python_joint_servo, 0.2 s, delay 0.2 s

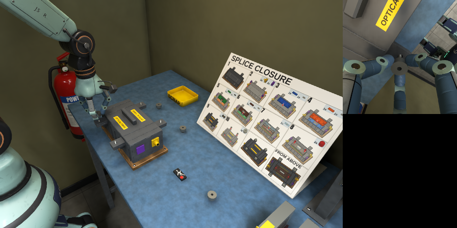R joints -13 -6 138 -2 39 -169, 267 65 121, 0 1 -100, -100 -7 0, 20, tips 0 -18 146, 16 8 146, -16 9 146. Torso joints 259. Base. Camera 121 -600 581, 46 66 -60, 81 -59 -2
arm.servo_j([-0.228, -0.104, 2.408, -0.044, 0.688, -2.953])
arm.gripper.move(0.020)
arm.move_thumb(0.000, -0.018, 0.146)
arm.move_index(0.016, 0.008, 0.146)
arm.move_middle(-0.016, 0.009, 0.146)
torso.move(0.259)
base.move(0.000, 0.000, 0.000)

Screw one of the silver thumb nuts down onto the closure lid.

arm.servo_j([-0.228, -0.091, 2.415, -0.045, 0.668, -2.951])
arm.gripper.move(0.005)
arm.move_thumb(0.000, -0.008, 0.141)
arm.move_index(0.003, 0.001, 0.139)
arm.move_middle(-0.004, 0.002, 0.139)
